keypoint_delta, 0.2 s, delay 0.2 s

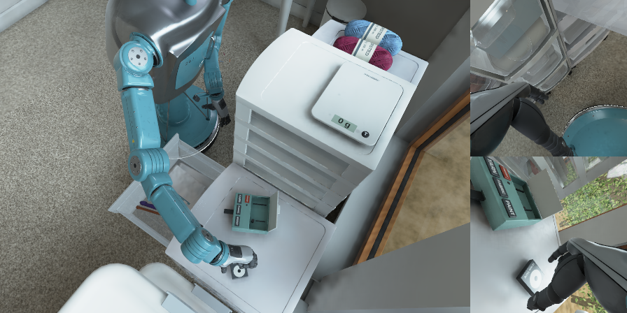R 43 973 124, 6 95 -30, 99 0 17, 53, tips 15 -2 125, 15 90 125, 6 44 74. L -64 1149 794, -38 89 26, -74 -46 49, 96, tips 15 12 123, 21 -106 124, 4 -106 125. Camera 1627, 3 89 46, 100 -3 0

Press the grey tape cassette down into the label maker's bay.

R499523500513500502488500497t500510500i500487500m500500498
